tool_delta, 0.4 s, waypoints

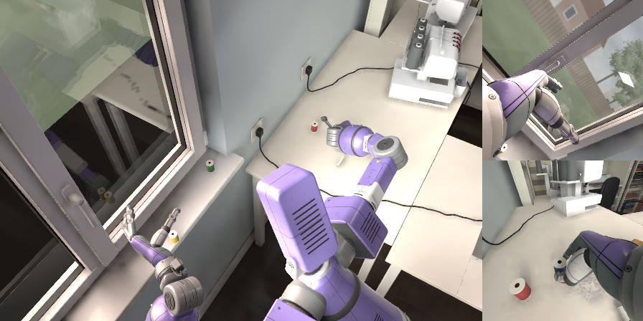R 346 1509 1257, -26 81 52, 89 0 45, 11, tips 15 29 124, 15 67 125, 6 44 71, -10 40 63. L -256 934 534, 8 -2 100, 100 -4 -8, 96, tips 15 12 123, 21 -106 124, 4 -106 125, -13 -107 122. Camera 1557, -4 81 59, 100 4 0

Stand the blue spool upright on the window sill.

R537455443503499497489t501509498i501491498m500500496r500500496 L500500500
